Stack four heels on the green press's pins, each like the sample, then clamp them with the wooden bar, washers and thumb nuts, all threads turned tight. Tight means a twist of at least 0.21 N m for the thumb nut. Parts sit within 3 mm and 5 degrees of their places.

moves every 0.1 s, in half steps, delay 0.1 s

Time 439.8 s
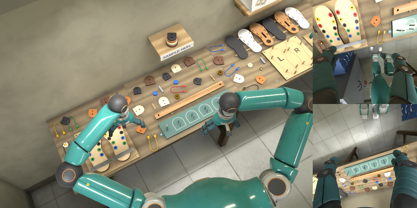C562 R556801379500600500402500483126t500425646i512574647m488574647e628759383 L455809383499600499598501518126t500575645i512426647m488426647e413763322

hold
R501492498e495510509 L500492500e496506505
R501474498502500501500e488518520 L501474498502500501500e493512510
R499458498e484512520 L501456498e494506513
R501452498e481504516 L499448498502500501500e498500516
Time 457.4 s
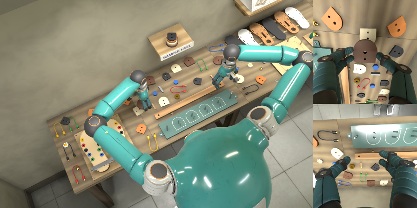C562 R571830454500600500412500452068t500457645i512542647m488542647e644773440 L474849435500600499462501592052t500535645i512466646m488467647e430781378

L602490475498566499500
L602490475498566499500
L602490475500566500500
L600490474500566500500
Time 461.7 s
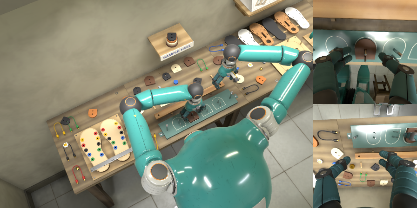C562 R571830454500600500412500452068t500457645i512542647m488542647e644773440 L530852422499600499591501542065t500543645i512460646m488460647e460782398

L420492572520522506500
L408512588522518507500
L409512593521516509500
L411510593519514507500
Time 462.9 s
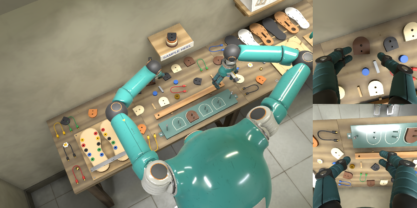C562 R571830454500600500412500452068t500457645i512542647m488542647e644773440 L477854479490593536599506512063t500540645i512460646m488461647e449787393

L491514513503502502500
L501508503
hold
hold
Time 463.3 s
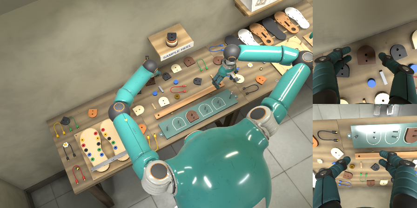C562 R571830454500600500412500452068t500457645i512542647m488542647e644773440 L475857482489592538599507510065t500542645i512459646m488460647e449788393

hold
L500500500
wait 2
L503512499
L503524499501502498500
L503530499
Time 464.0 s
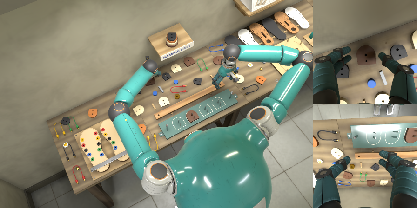C562 R571830454500600500412500452068t500457645i512542647m488542647e644773440 L475859481490592538599507510065t500542645i512459646m488460647e449790393

L500528500
L500522500
L500516500t500496500i500504500m500504500
Lt500495500i500505500m500505500
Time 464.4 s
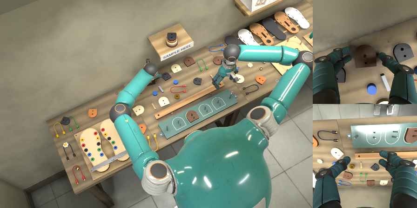C562 R571830454500600500412500452068t500457645i512542647m488542647e644773440 L475864482490592538599506510065t500542645i512459646m488460647e450792393

L500504500t500495500i500505500m500505500
Lt500495500i500505500m500505500
Lt500495500i500505500m500505500
Lt500499500i500501500m500501500
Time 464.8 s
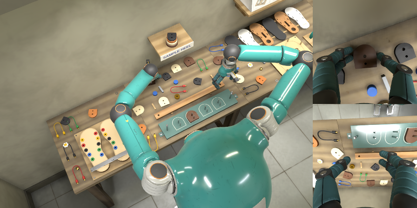C562 R571830454500600500412500452068t500457645i512542647m488542647e644773440 L475865482490592538599506510055t500537646i512465646m488464647e450793393

Lt500496499i500502499m500504499
Lt500495499i500503499m500505499
L500496500t500494499m500506499
L501488498i500503500
L500482500
L500482500m500507499
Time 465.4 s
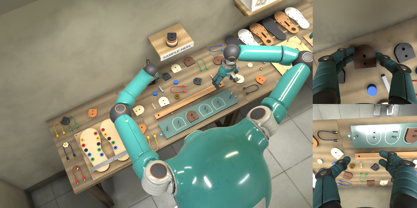C562 R571830454500600500412500452068t500457645i512542647m488542647e644773440 L475863481490592538599506510050t500534645i512469646m488464646e450791393

L500486500i500501500
L500490500
hold
hold
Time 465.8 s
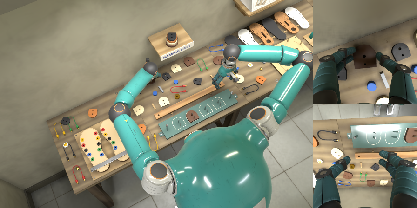C562 R571830454500600500412500452068t500457645i512542647m488542647e644773440 L475861481490592538599506510050t500534645i512470646m488464646e449790393

hold
L502490497
L509480487500498500500
L526476452498496499500e474470485
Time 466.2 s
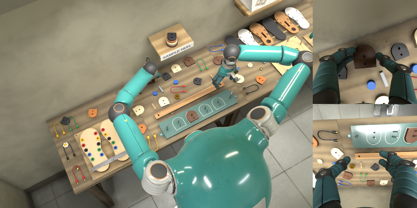C562 R571830454500600500412500452068t500457645i512542647m488542647e644773440 L476858480490592538599506510050t500534645i512470646m488464646e448789392

L544478417498494499500
L555480397500492500500
L561486387500492500500
L564490382498492499500
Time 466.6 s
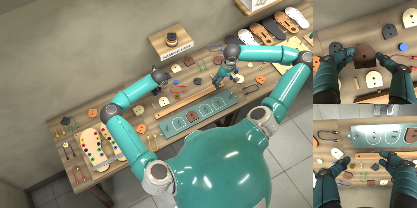C562 R571830454500600500412500452068t500457645i512542647m488542647e644773440 L487854459489592538599506515050t500534645i512470646m488465646e440782387

L565490380497492501500
L566486383497490501500
L567484386497490501500
L569480385496490502500e533488523
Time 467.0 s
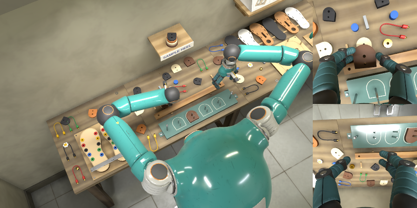C562 R571830454500600500412500452068t500457645i512542647m488542647e644773440 L501851433486592537597506522050t500534645i512470646m488465646e440781387

L567478393498488503500e546488532
L553490418499488502500e545498529
L536504445497490501500
L517510473497494501500
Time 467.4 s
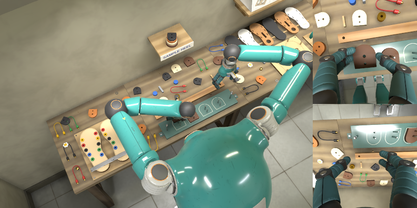C562 R571829454500600500412500452068t500457645i512542647m488542647e644773440 L512848415482592535595507530050t500534645i512470646m488465646e449780393

L507512490
L501508498
hold
hold
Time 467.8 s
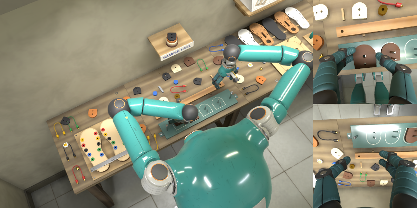C562 R571830454500600500412500452068t500457645i512542647m488542647e644773440 L513850414482592534595508531050t500534645i512470646m488465646e450781394

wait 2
L503504499
L504508500499500497500
L504508500
L502506501500500500500
L500506500
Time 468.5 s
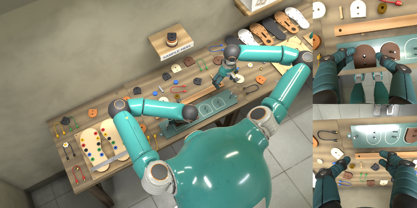C562 R571830454500600500412500452068t500457645i512542647m488542647e644773440 L514851414483593533595507531050t500534645i512470646m488465646e450782394

L500508500
L500512500
L500514500
L500520500
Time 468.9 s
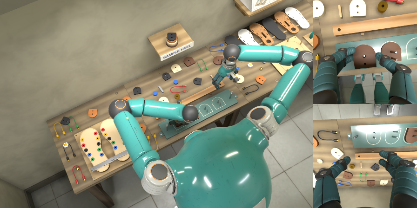C562 R571830454500600500412500452068t500457645i512542647m488542647e644773440 L514853414482593534595507531050t500534645i512470646m488464646e451784394

L500524500
L500526500
L500528500m500505500
L500520500t500499500m500502500
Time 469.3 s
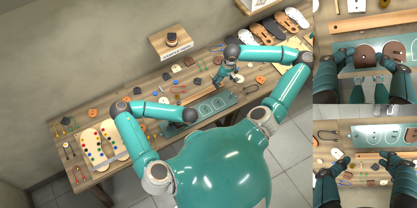C562 R571830454500600500412500452068t500457645i512542647m488542647e644773440 L514859414482592534595507531050t500534645i512470646m488465646e451788394

L500508500t500501500i500499500m500499500
L500504500t500503500i500498500m500498500
Lt500504500i500496500m500497500
hold
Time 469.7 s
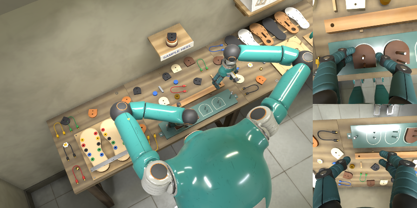C562 R571830454500600500412500452068t500457645i512542647m488542647e644773440 L514860414483592534595507531052t500534645i512469646m488462647e451789394

Lt500505501
Lt500505501
R501494506 L500496500t500506501
R502486511 L500484500t500506501m500501500
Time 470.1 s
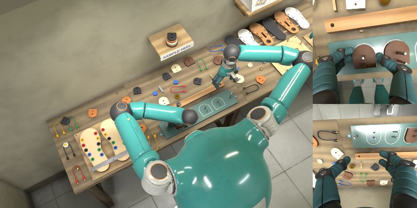C562 R571829455500600500412500452068t500457645i512542647m488542647e644773440 L514860414483593534595507531057t500537645i512467646m488461647e451788394

R498496537503500502500 L498452499i500498500m500502500
R493518574504500505500 L495412497t500499500i500496501
R481538600504500505500e471532526 L471398486494500498500
R467550607504500505500e456540536 L435408468489500495500
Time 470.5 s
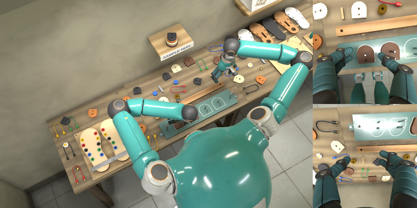C562 R570832469497600502412499452068t500457645i512542647m488542647e641776443 L511844412483593532595507530059t500539646i512464646m488462647e447778392

R449552605505500503500e440546542 L403430454485500493500
R438548603505500503500 L388450449484500492500i500499500
R428546596 L380468446482498491500
R420542591503502502500 L378474450482498491500e404474347
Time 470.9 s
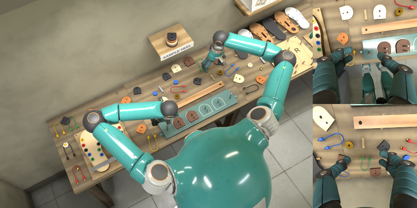C562 R557842491495600504412497452068t500457645i512542647m488542647e624787452 L488832402489597521595504530059t500539646i512463647m488462647e423770368

R411540586 L376480449482500491500
R406536580503500499500 L375482450484500492500
R414532563 L374486452484500492500
R430526545 L375488455484500492500
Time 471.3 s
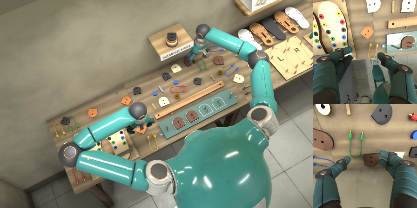C562 R538850508495600504412497453068t500457645i512542647m488542647e598793457 L461828391496599509595501530059t500539646i512463647m488462647e410766333

R454520527 L386498459484500495500
R475514513 L403512466489500495500
R491510506 L433524478492500497500
L464528489496500500500
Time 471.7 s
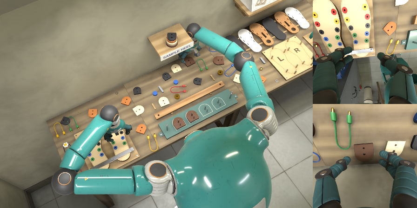C562 R531853512495600505412498453068t500457645i512542647m488542647e588795457 L440830383500600500595499530059t500539646i512463647m488462647e410765314

L488522497
L497510501
L500502500
hold
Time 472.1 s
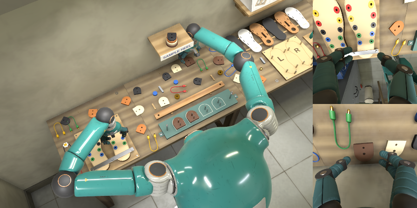C562 R531853513495600505412498453068t500457645i512542647m488542647e588795457 L438833382500600499595500530059t500539646i512463647m488462647e410765314

hold
R501502498
R504512498
R505524496497500501500
R502532497
R501534498
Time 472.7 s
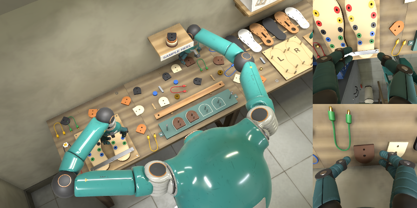C562 R532857512494600504412497453068t500457645i512542647m488542647e588797457 L438833382500600499595500530059t500539646i512463647m488462647e410765314

R501526498
R501516498
R500508500
hold
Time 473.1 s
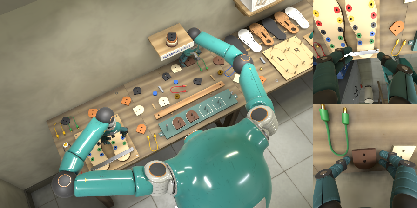C562 R532862512494600504412497453068t500457645i512542647m488542647e588799456 L438833383500600500595500530059t500539646i512463647m488462647e410765314

hold
Rt500504500i500496500m500496500
Rt500505500i500495500m500495500
R500502500500500500500i500495500m500495500
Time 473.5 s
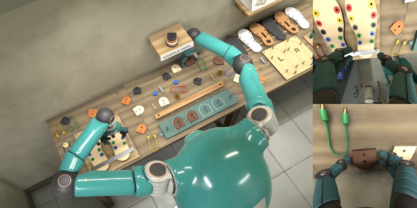C562 R532862512495600505412498453065t500458645i512539647m488539647e588799456 L438833382500600500595500530059t500539646i512463647m488462647e410765314

Rt500505500i500495500m500495500
Rt500505500i500495500m500495500
Rt500505500i500495500m500495500
Rt500505500i500495500m500495500
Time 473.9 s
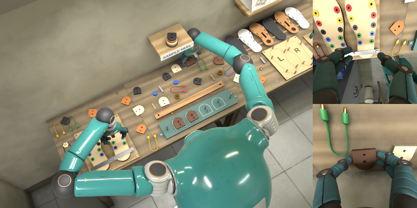C562 R532862512495600505412498453056t500461645i512534647m488534647e588799456 L438833382500600499595500530059t500539646i512463647m488462647e410765314

Rt500501500i500495500m500499500
Ri500495500
Rt500503499i500498499m500497499
Rt500508499i500496499m500494499
Rt500512498i500493498m500492498
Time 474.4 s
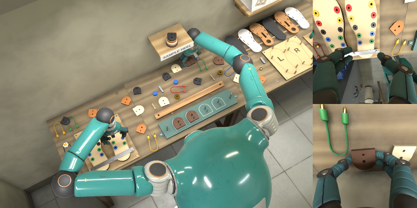C562 R532862512495600505412498453053t500462645i512532647m488533647e588799456 L438833382500600500595500530059t500539646i512463647m488462647e410765314

hold
Ri500493499m500492499
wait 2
R500494500
R504482498
R524458482
R544442462500502500500e586470503
